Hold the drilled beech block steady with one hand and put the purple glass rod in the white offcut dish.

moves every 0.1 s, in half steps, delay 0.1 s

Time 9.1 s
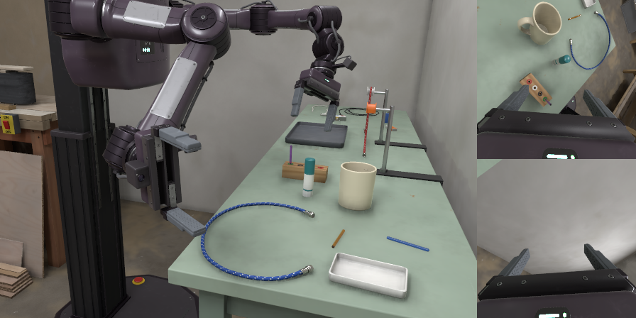C518 R485549373563499422496400498110e480500472 L547557512478588457420459457110e517490603

R503492511472476509460e455652546 L514524499522480506500e503488442
R506492517475474511460e437650549 L514524499520478505500e499486442
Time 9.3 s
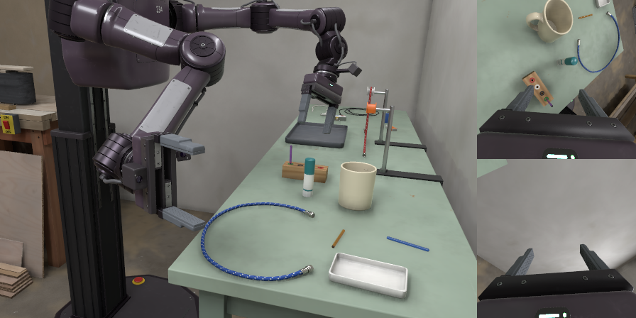C518 R486548374569494428500400508086e478514474 L549560512479590462424460448083e517488598

R510490519477472512460e423630534 L513524498520478505500e497486441
R510492522480472514466e417610517 L513524501521478503500e494488437
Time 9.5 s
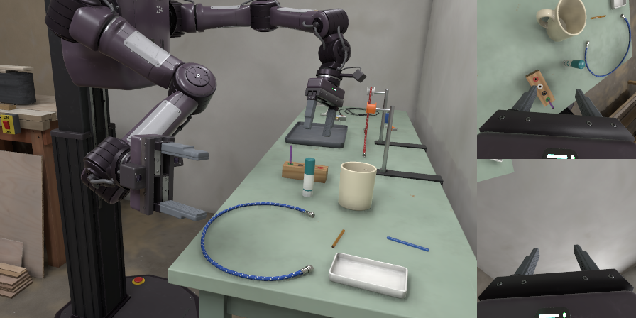C518 R487547376577492437503401517070e471530480 L551563511480593468430463439077e517487592

R510494522481472517500e414592506 L512524502521480503500e493490436
R513496526483472518500e413578494 L513526505522480501500e489494434
